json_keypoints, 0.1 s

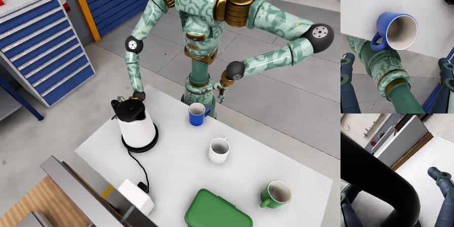R 513 -157 87, 100 0 0, 0 -74 -67, 64, tips 0 -38 96, 0 37 97. L 234 197 194, 16 -38 -91, 33 -85 41, 83, tips 0 50 96, 0 -50 97. Camera 755 430 823, -45 -41 -79, -60 79 -7
{"right": {"points": [393.3, -156.7, 87.4, 513.4, -125.8, 115.1, 513.2, -188.1, 59.2], "thumb": [0.0, -37.6, 96.4], "index": [0.0, 36.9, 96.7]}, "left": {"points": [215.0, 242.8, 303.0, 251.5, 153.6, 214.8, 217.4, 241.3, 172.4], "thumb": [0.0, 49.7, 96.1], "index": [0.0, -49.6, 96.7]}}

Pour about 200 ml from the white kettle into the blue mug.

{"right": {"points": [396.8, -156.5, 87.3, 516.9, -125.6, 115.0, 516.7, -187.9, 59.1], "thumb": [0.0, -37.5, 96.2], "index": [0.0, 37.5, 97.0]}, "left": {"points": [211.8, 239.8, 302.6, 248.6, 150.0, 215.4, 214.2, 236.5, 172.1], "thumb": [0.0, 50.5, 96.4], "index": [0.0, -49.7, 96.8]}}
